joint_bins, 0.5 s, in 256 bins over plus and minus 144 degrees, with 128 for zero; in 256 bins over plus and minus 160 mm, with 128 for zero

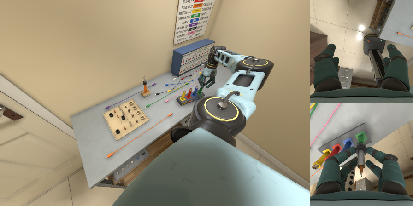R joints 85 104 -100 54 -80 85 -89, 181 -743 134, -6 8 -99, -79 -61 0, 21, tips 19 -19 131, 19 18 131, -19 18 131, -19 -17 131. L joints 136 67 -115 117 -67 98 -41, 391 268 328, 0 0 -100, 0 -100 0, 112, tips 19 66 131, 19 -66 131, -19 -66 131, -19 66 131. Torso joints 723. Base. Head -52 50. Camera 100 -62 619, 40 -51 -76, -78 -62 0

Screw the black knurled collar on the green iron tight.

130 129 127 128 130 127 160 3 128 147 117 128 99 109 128 102 112 128 155 112 128 128 128 128 128 128 128 255 128 128 128 128 128 128 128 128 128 128 128 128 128 128 128 128 128 128
